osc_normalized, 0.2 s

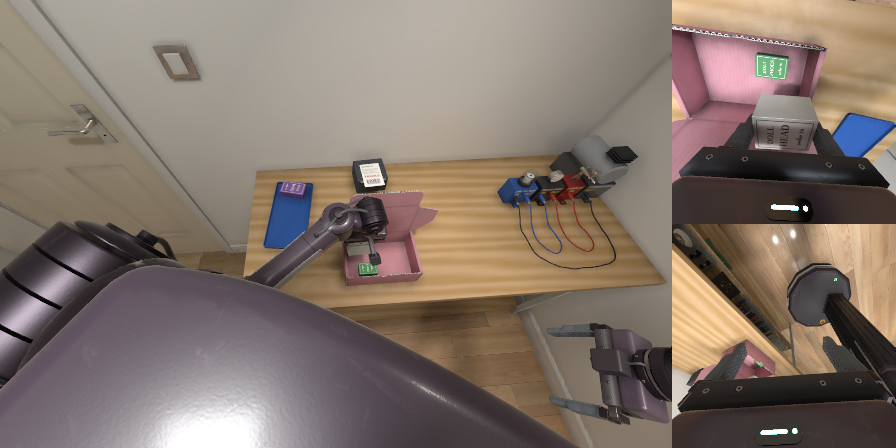R 324 -323 274, -4 34 -94, -100 -10 0, 110. L 462 131 133, 17 13 -98, -55 83 1, 74. Head 27 58. Camera 116 29 806, 46 24 -85, 46 -89 0

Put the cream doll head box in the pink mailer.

[0.000, 0.000, 0.000, 0.000, 0.000, 0.000, -1.00, 0.066, -0.054, -0.039, 0.004, -0.012, -0.024, -0.30, 0.000, 0.000]
